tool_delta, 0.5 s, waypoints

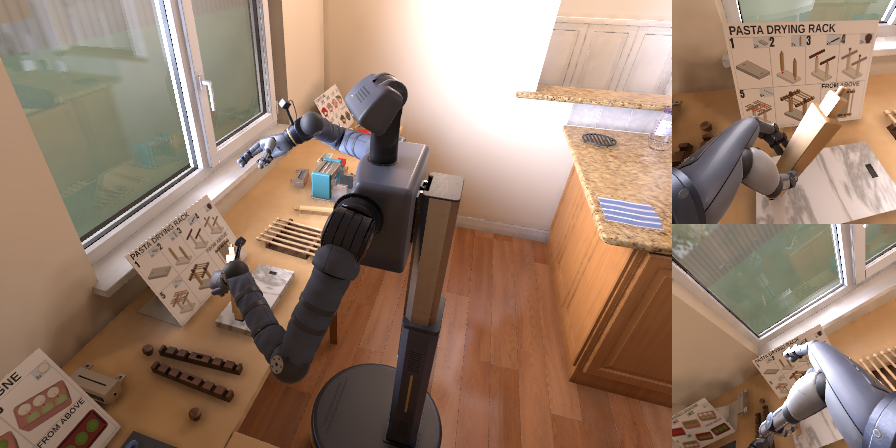R -257 540 1127, -56 46 -69, -66 24 71, 96, tips 15 -12 123, 23 106 124, 6 106 125, -10 40 66, -21 39 60. L -334 909 988, 22 82 52, 97 -13 -19, 33, tips 15 -23 124, 23 -72 125, 5 -69 125, -10 -43 56, -22 -42 51. Base. Camera 1059, 0 56 83, 100 0 0

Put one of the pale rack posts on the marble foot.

R500499500500500500500t500500500i499500500m500500500r500500500l501500500 L465514479509537512485t502481495i499512497m500506498r500500500l500500500 B500500500
